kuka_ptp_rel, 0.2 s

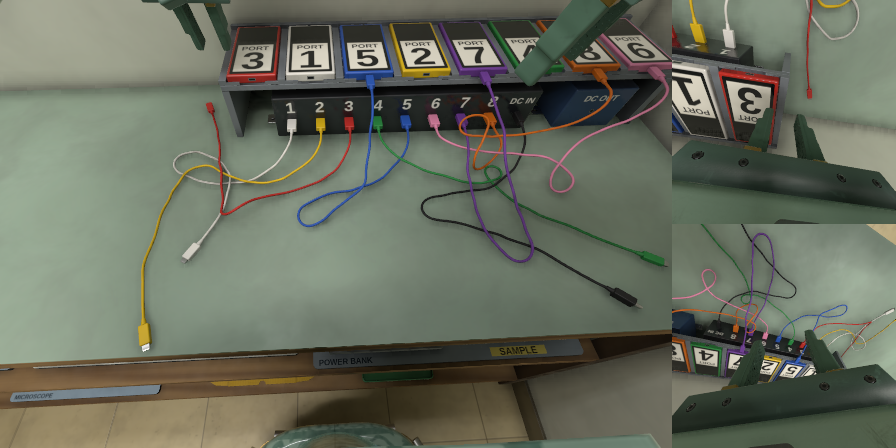R joints 133 56 -85 118 147 -114 69, 463 -211 1072, 22 15 -96, -56 83 0, 55. L joints 108 22 -76 64 113 -113 74, 692 159 978, 27 -2 -96, 8 100 0, 29. Torso joints 204. Base. Head -3 57. Camera 197 -3 1223, 54 -3 -84, -5 -100 0

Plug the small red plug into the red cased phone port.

L: PTP_REL {A1 -3.75, A2 1.81, A3 1.61, A4 -4.24, A5 -3.95, A6 3.80, A7 -8.67}
